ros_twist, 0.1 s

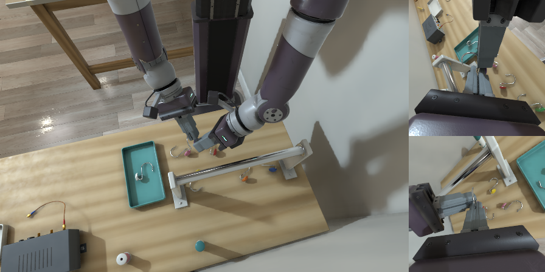R 434 -174 994, 55 34 -76, -9 -88 -46, 2. L 464 -157 984, 5 -68 -73, -74 46 -49, 7. Camera 681 -178 1557, -39 6 -92, 12 99 1

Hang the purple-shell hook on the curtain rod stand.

right_twist: {linear: {x: 0.000, y: 0.000, z: 0.000}, angular: {x: 0.00, y: 0.00, z: 0.00}}
right_gripper: {position: 0.000}
left_twist: {linear: {x: -0.005, y: 0.029, z: 0.030}, angular: {x: 0.00, y: 0.00, z: 0.00}}
left_gripper: {position: 0.008}
